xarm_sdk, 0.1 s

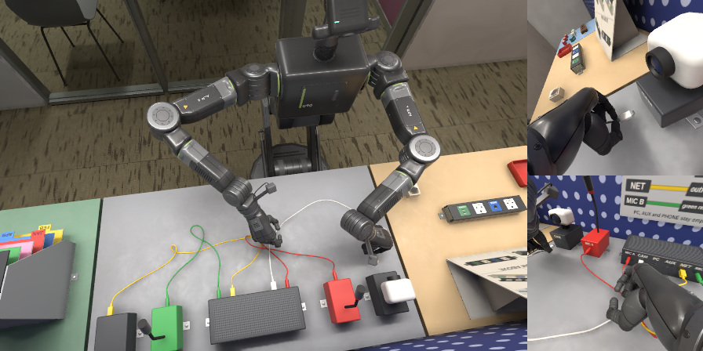R 501 -203 894, 0 55 -83, 100 2 1, 4, tips 17 33 106, 18 61 108, 6 43 74, -10 40 66, -21 39 60. L 600 109 854, 21 -1 -98, 0 -100 1, 0, tips 17 -36 106, 19 -52 108, 6 -45 63, -10 -42 56, -22 -42 51. Base. Camera 747 -310 1851, -44 8 -90, 14 99 2
right.set_servo_cartesian([501.1, -202.6, 894.0, 179.2, -33.5, 91.8])
right.set_gripper_position(38)
right.move_thumb(17.4, 32.9, 106.5)
right.move_index(17.9, 61.1, 108.0)
right.move_middle(6.5, 43.2, 74.3)
right.move_ring(-9.6, 40.3, 66.2)
right.move_little(-20.9, 38.7, 59.8)
left.set_servo_cartesian([600.3, 108.6, 854.4, 179.6, -12.1, -0.1])
left.set_gripper_position(0)
left.move_thumb(17.2, -36.5, 106.4)
left.move_index(18.9, -52.4, 108.3)
left.move_middle(6.1, -44.9, 62.5)
left.move_ring(-10.0, -42.2, 56.1)
left.move_little(-21.8, -41.8, 51.1)
base.move(0.0, 0.0, 0.0)

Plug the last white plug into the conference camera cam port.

right.set_servo_cartesian([501.2, -202.4, 893.7, 179.2, -33.5, 91.8])
right.set_gripper_position(35)
right.move_thumb(17.4, 32.5, 106.4)
right.move_index(18.3, 61.4, 108.0)
right.move_middle(6.5, 43.3, 74.5)
right.move_ring(-9.7, 40.5, 65.5)
right.move_little(-20.7, 38.6, 59.9)
left.set_servo_cartesian([617.0, 108.5, 855.2, 181.6, -10.1, 0.5])
left.move_thumb(18.5, -47.2, 100.1)
left.move_index(21.6, -41.6, 101.0)
left.move_ring(-10.5, -41.8, 56.6)
left.move_little(-21.1, -41.1, 51.8)
base.move(0.0, 0.1, 0.0)
